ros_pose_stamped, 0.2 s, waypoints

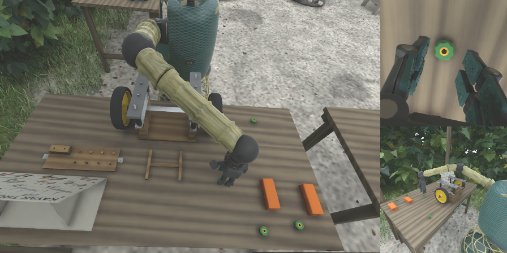R 909 85 74, 0 -1 -100, -96 28 -1, 47. Base. Camera 1142 -130 768, -57 11 -82, 9 99 8
pose: {position: {x: 0.9094, y: 0.0851, z: 0.0743}, orientation: {x: 0.601, y: -0.800, z: 0.005, w: 0.001}}
gripper: {position: 0.0465}
base: {forward: 0.0000, left: 0.0000, turn_left: 0.000}

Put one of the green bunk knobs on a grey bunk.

pose: {position: {x: 0.9100, y: 0.0845, z: 0.0707}, orientation: {x: 0.600, y: -0.800, z: 0.005, w: 0.001}}
